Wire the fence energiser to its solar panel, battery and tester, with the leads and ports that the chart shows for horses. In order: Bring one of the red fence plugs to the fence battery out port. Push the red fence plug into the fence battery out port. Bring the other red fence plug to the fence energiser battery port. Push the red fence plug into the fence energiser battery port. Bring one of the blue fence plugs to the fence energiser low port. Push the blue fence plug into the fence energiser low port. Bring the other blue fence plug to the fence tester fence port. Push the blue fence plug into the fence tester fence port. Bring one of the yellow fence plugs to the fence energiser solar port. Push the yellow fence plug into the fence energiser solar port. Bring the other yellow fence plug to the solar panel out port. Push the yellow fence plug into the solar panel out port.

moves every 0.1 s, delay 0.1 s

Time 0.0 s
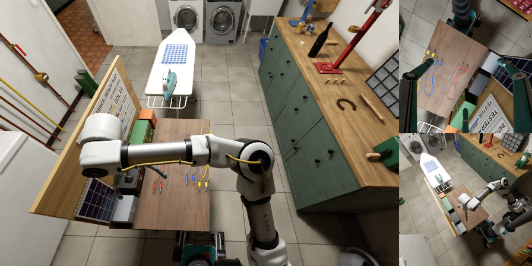C556 R446655305500600500400500505175t500404700i583548700m417548700e536599296

R499499499
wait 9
Rt500506500i495497500m505497500
R499498499t500512500i490494500m510494500
Rt500512500i490494500m510494500
Rt500511500i491495500m509495500
Rt500511500i490495500m510495500
Rt500511500i490495500m510495500
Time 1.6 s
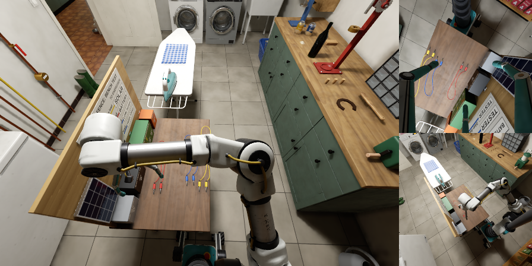C556 R446654305500600500400500505152t500418700i571541700m429541700e536599296

Rt500511500i491495500m509495500
Rt500511500i491494500m509494500
Rt500511500i491494500m509494500
Rt500511500i490494500m510494500
R499499498t500511500i490494500m510494500
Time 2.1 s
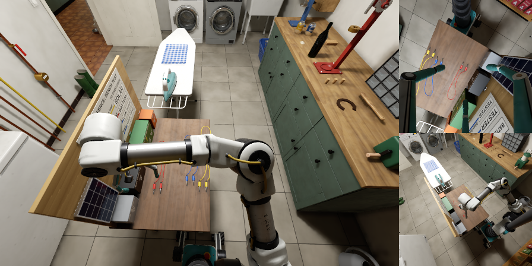C556 R446654305500600500400500505116t500437700i556532700m444532700e536599295

R499498497t500511500i490494500m510494500
Rt500511500i490494500m510494500
Rt500512496i490494499m510494499
Rt500512485i490494489m510494489
Rt500512476i489494479m511494479
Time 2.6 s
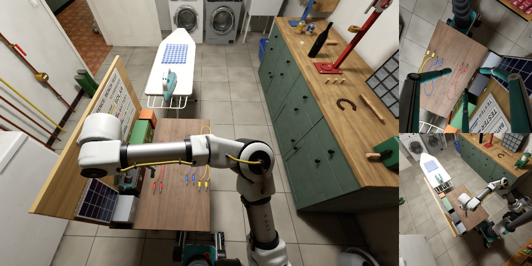C556 R446654304500600500400500505075t500458697i539522699m461522699e536599295

Rt500512474i490494471m510494471
Rt500511483i491495479m509495479
Rt500510492i492495489m508495489
Rt500508498i492496497m508496497
Rt500511499i490495499m510495499
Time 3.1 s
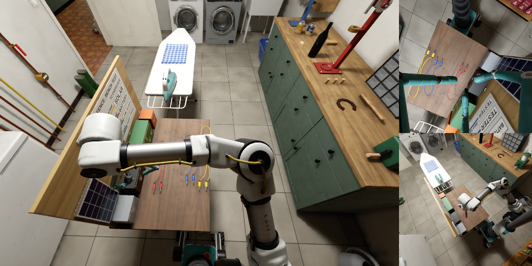C556 R446654304500600500400500505039t500475668i523513668m477513668e536599295

Rt500503499i497498499m503498499 B499499502
Rt500511494i488493493m512493493 B497495509
Rt500503500i497498500m503498500 B495488520
Ri497499502m503499502 B492482531
Rt500503500i495497500m505497500 B489476542
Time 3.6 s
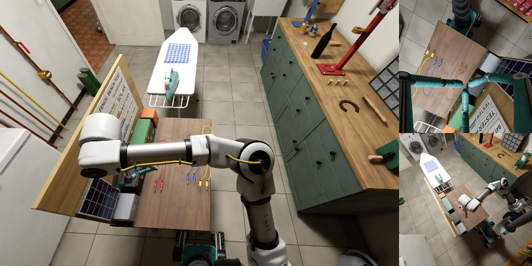C556 R447654304500600500400500505010t500489664i510505663m490505663e537599295

Rt500514492i484491490m516491490 B487470551
Rt500499501i501500501m499500501 B485465560
B483461567
B482457574
B481454579
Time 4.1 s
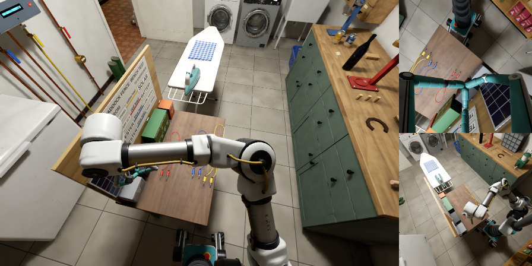C556 R447654304500600500400500505007t500489666i508504666m492505666e538598295

B481452583
B480451584
B480451585
B480451584
B481452582
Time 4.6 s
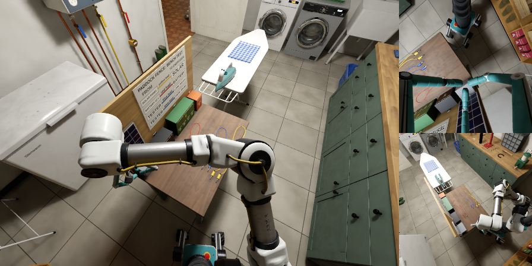C556 R447654304500600500400500505013t500487667i511506667m489506667e536599295

B482455578
B483458572
B484462565
B485467558
B487472549
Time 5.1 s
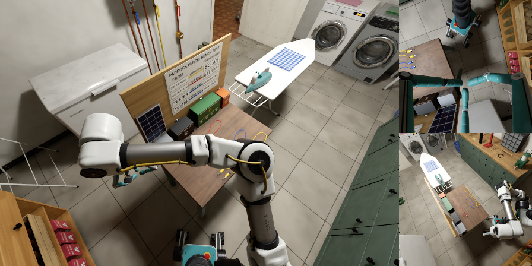C556 R446654304500600500400500505013t500487667i511506667m489506667e536599295

B490477539
B493483529
R498500500 B496490518
B498495508
B499495507
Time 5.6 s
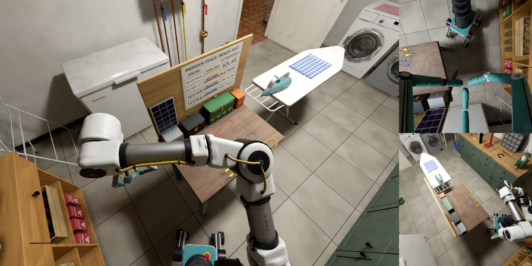C556 R445654304500600500400500505013t500487667i511506667m489506667e534599295

B500488513
B500477523
B501467532
B501459541
B502452549
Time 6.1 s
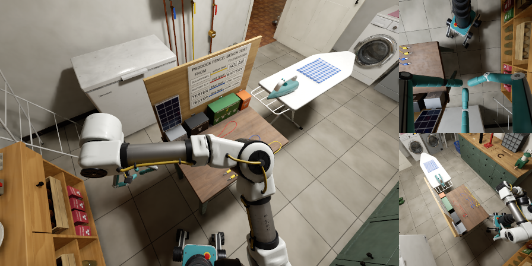C556 R448655304501600500400501505013t500487667i511506667m489506667e540598295

B502445557
B502439563
B503435568
B504431572
B504428575
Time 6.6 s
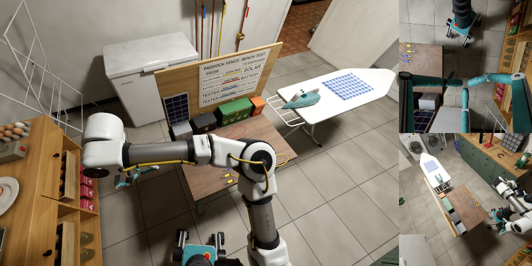C556 R448654304500600500400500505013t500487667i511506667m489506667e540599297

B504426577
B504426578
B505426577
B504428574
B504432571
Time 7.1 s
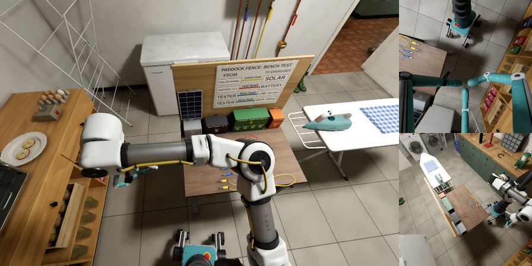C556 R447654304500600500400500505013t500487667i511506667m489506667e537599296

B503436567
B503441561
B502448554
B501455547
B501463539
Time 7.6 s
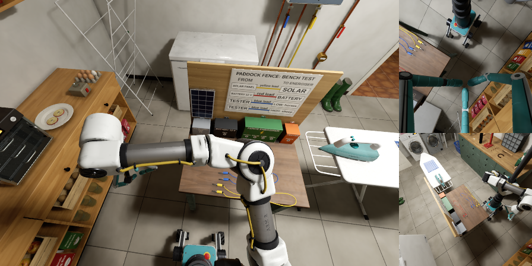C556 R445654304500600500400500505013t500487667i511506667m489506667e534599296

B501471530
B500481520
B500490510
hold
hold
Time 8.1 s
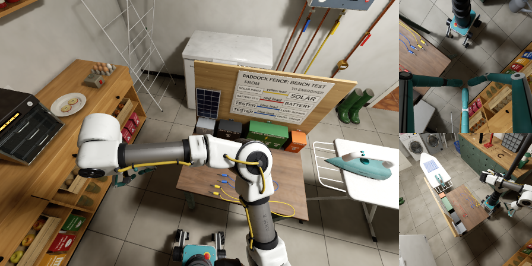C556 R444654304500600500400500505013t500487667i511506667m489506667e532599295

hold
hold
hold
hold
hold
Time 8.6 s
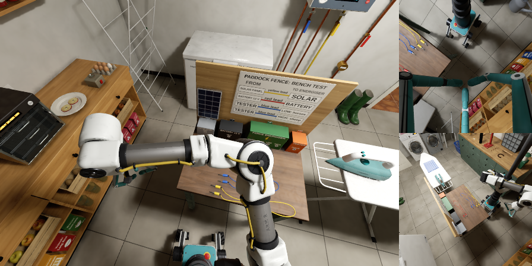C556 R446654304500600500400500505013t500487667i511506667m489506667e536599295

hold
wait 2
R499496498e499504504
R499491498e498506507
R499484497e497504508
R499478497501500500500e496499507
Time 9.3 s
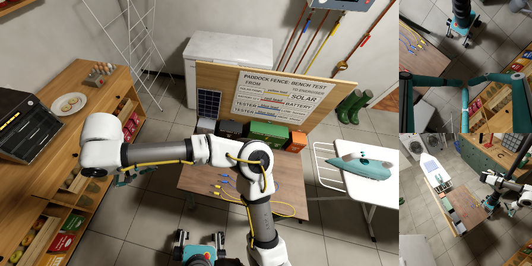C556 R446654305500600500400500505013t500487667i511506667m489506667e536600297

R499472497e496493504
R499467498e494489502
R499465499e494486500
R499466499e495485499
R499470499e496484499
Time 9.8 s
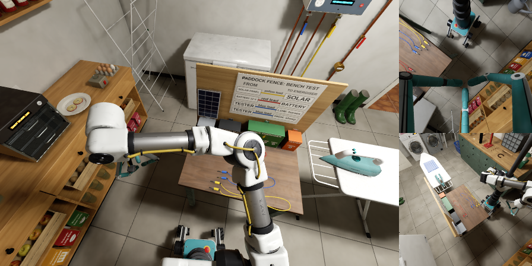C556 R447653314500600500400500505013t500487667i511506667m489506667e534606308

R499471499e496483499
R499471500e497481499
R499470499e497479499
R499469499e497478499
R499469499e497478499
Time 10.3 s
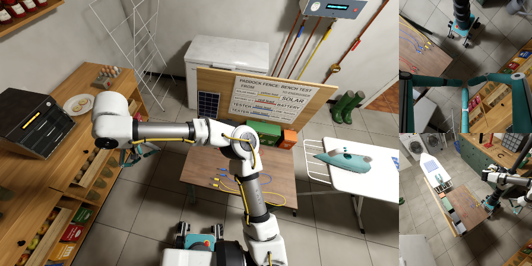C556 R447652323500600500400500505013t500487667i511506667m489506667e533610315

R499468500e496478499
R499470500e497478499
R499471500e497478500
R499470499e497478500
R499470499e498478501
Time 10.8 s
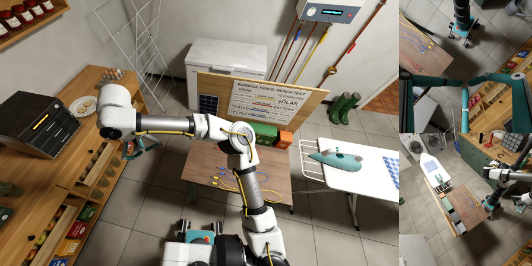C556 R448652328500600500400500505013t500487667i511506667m489506667e533613320

R499468499e497477500
R500470499e497478501
R500471499e497478501
R500471499499500500500e497479501
R499473499e497480502
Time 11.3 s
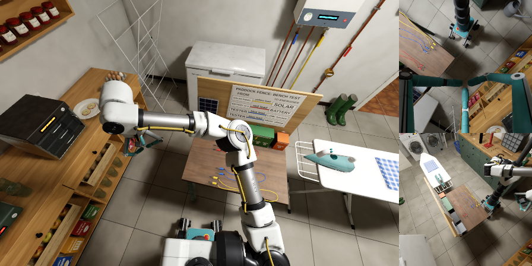C556 R448653332500600500400500505013t500487667i511506667m489506667e532616324

R499472500e497480502
R499472500e497480503
R499472499e497481503
R499476498e497483504
R499481498e498488504
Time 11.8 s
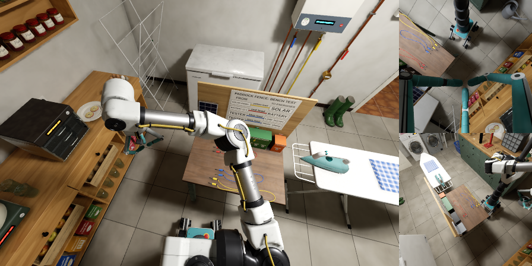C556 R448653334500600499400500505013t500487667i511506667m489506667e531619326

R499488499e498493503
hold
hold
hold
Ri497499502m503499502
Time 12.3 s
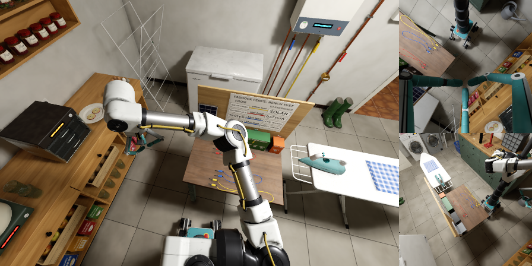C556 R448655334500600499400500505013t500487667i511506667m489506667e530622328

Ri491495504m509495504
Ri491495504m509495504
Ri491495504m509495504
Ri492496504m508496504
Ri493498504m507497504
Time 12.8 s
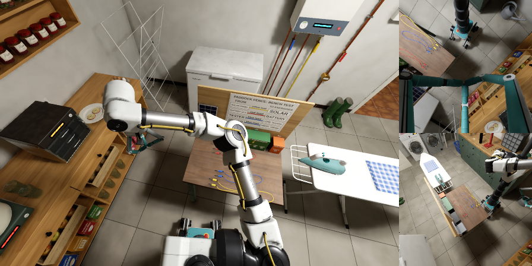C556 R448655334500600499400500505003t500487667i505501675m495501675e530622328

Ri496500505m504499505
Ri498502506m502501506
Ri500503506m500502506
Ri502503506m498503506
Ri504503506m496503506
Ri505503506m495504506
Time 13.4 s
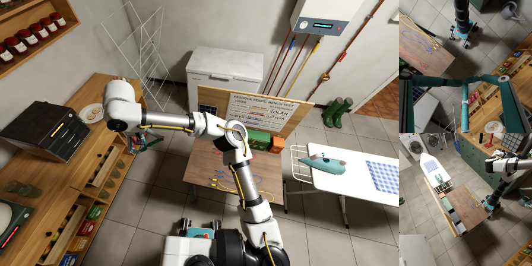C556 R448655334500600499400500505006t500487667i506503688m494503688e530622328

Ri506504506m494504506
Ri506504506m494504506
Ri506504505m493504505
R500499499i506503504m494503504
R502502500
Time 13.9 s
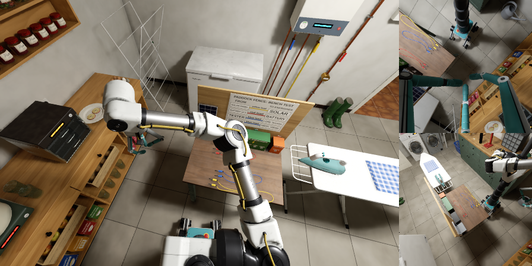C556 R448655334500600499400500505020t500487667i516509697m484509697e530622328

R506506503500500501500e512499503
R512513508e525494503
R520520514501500503500e539489504
R529529521501500504500e553486503
R537537527501500505500e562489503
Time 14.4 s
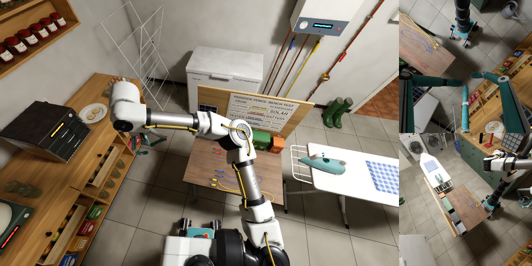C556 R451658336499600500400499505025t500487667i519511699m481511699e536621328

R543544531500500506500e564502506
R546547534500500506500e565519509
R547550535500500506500e563531510
R548551535500500506500
R548551535500500506500
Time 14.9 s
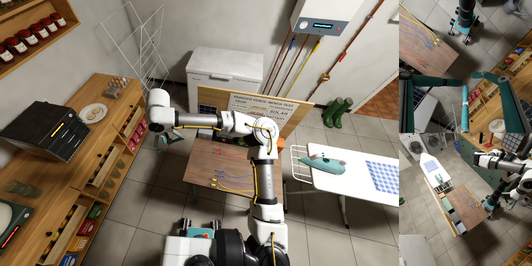C556 R467676350491600501401491505025t500487667i519511699m481511699e564625332

R547551535500500506500
R547550535501499506500
R546551535501499506500e551549497
R547551535501500506500
R547551535501500506500
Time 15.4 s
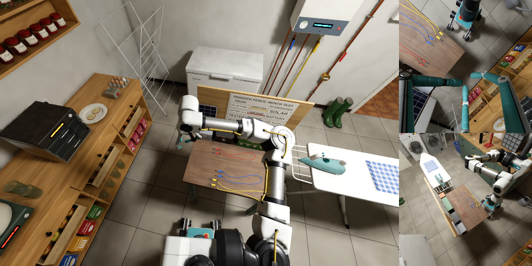C556 R485695364482598501402482505025t500487667i519511699m481511699e584642332

R547550536501500506500
R547550535501500506500
R547551535501500506500
R547551536501500505500
R547551536501500506500
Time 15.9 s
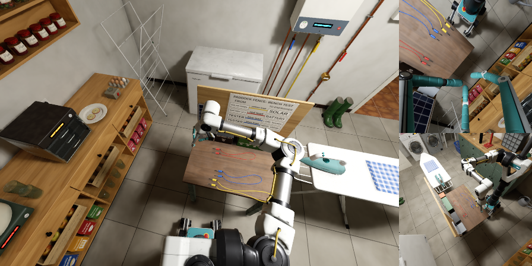C556 R502715378474597501404474504025t500487667i519511699m481511699e598658327

R547551536501500506500e523529486
R548551536501500506500
R548550536501500506500
R547550535501500506500
R547551535501500506500
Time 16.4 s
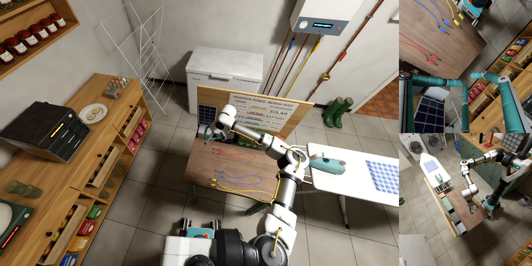C556 R518733391467594501406467504025t500487667i519511699m481511699e604667323

R547551535501500505500
R546551535501500505500
R542553532501501505500
R536555528501501505500e485525503
R529558521e482525504
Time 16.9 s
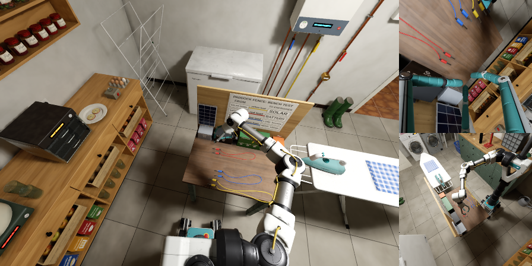C556 R535752405459591501409459504025t500487667i519511699m481511699e604677321

R521558515502500502500e480525505
R512555508
R506549505
R502538501
R500526500
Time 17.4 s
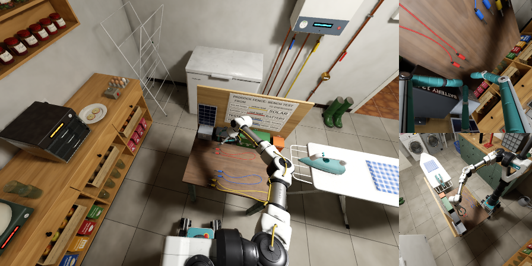C556 R543774411456590502410456503025t500487667i519511699m481511699e597686322

R499514499
hold
hold
hold
hold
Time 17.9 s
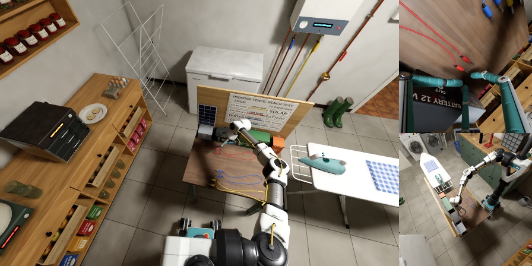C556 R543781411456590502410456503025t500487667i519511699m481511699e594690322

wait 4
R499498498
hold
hold
hold
R499501499500501500500
R499506498500502500500
R499514498499504500500
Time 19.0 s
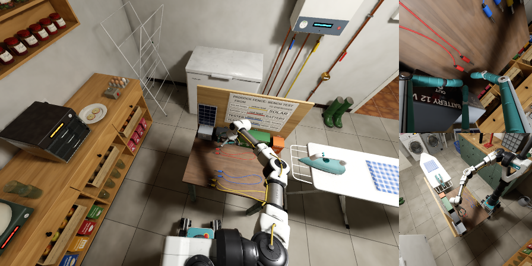C556 R543781411456590503410456504025t500487667i519511699m481511699e594690322

R499522497499505500500
R499530497499507500500
R499534497500507500500
R499533497500506500500
R500527497e487511501
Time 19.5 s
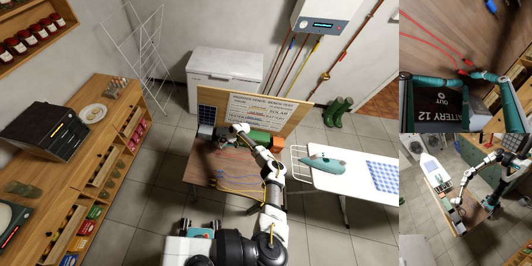C556 R543790411456590504411456510025t500487667i519511699m481511699e592694322

R499521498
R499516498
R499513499
R499510498
R498506498
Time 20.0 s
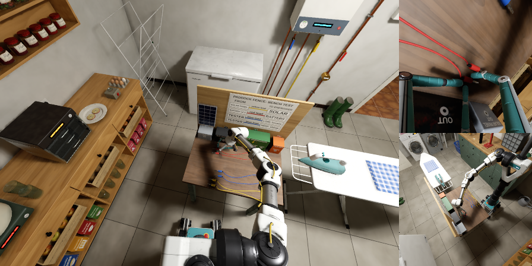C556 R544799411456590506411456513025t500487667i519511699m481511699e587698322

R499503498
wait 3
R499499498m500500501
R499500498
hold
Rm499500501
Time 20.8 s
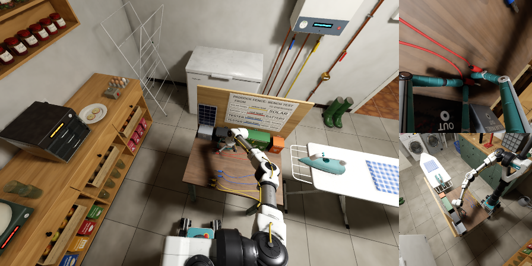C556 R544801411456590506411456513025t500487667i519511699m481512700e587699322

hold
Rm498499501
hold
Rm497498500
hold
R498499498m496498500
R498497499
R498496499i500501502
R499495499i500501501m498499501
Rm500500501
R499496498m502501500
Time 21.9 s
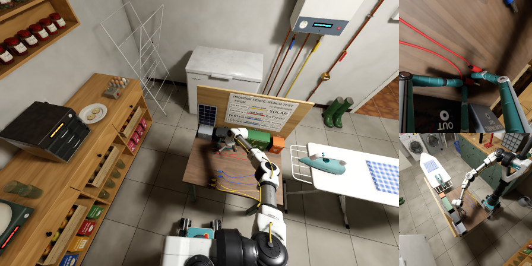C556 R543800411456590506411456513027t500487667i519512700m478509700e587699322

Rm503501500
hold
hold
Ri488493500m512494500
hold
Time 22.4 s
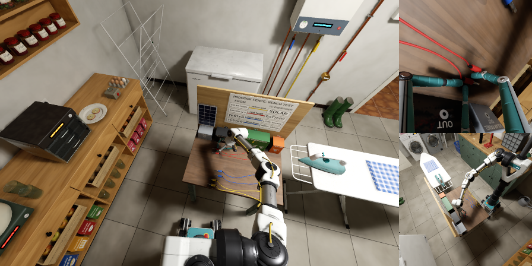C556 R543800411456590506411456513022t500487667i517510700m483510700e587698322

hold
Ri493496498m507496498
Ri489495496m511495496
Ri486493494m516494494
Ri482493493m519494493
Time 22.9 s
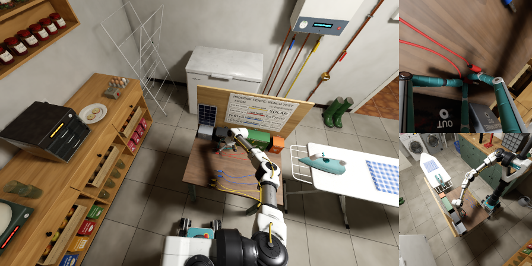C556 R543800411456590506411456513012t500487667i512504700m489504700e587698322

Ri479493492m522495493
Ri475495491m525496492
hold
hold
R499495498
R499490497
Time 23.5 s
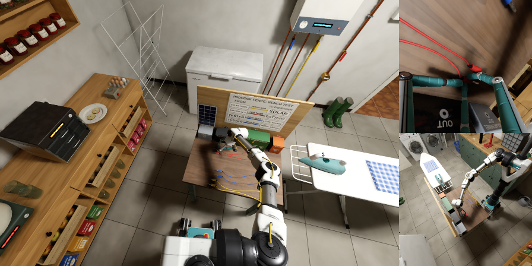C556 R543800411456590506411456513011t500487667i511503700m489503700e587698322

R498481495
R497473494500501500500
R498471492500505500500
R499474492500509500500
R499480492500515500500
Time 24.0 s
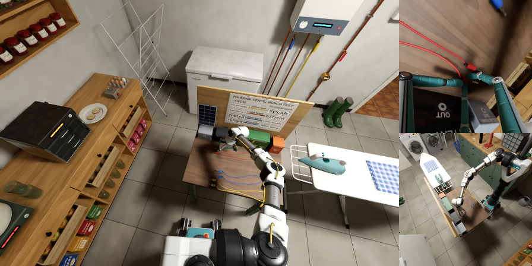C556 R543793409457590507411456515011t500487667i511503700m490503700e596695319

R499485492500520500500e530491485
R499489492500523501500
R499491491500525501500
R499494491500526501500
R499495491500526501500
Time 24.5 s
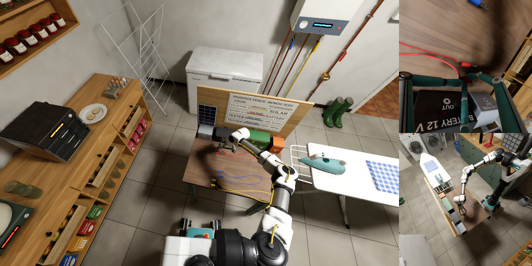C556 R543788408460590518418456538011t500487667i511503700m490503700e607693313

R499496493500526500500
R499496493500526500500
R498496494501527500500
R498497494501527500500
R498498493501527501500
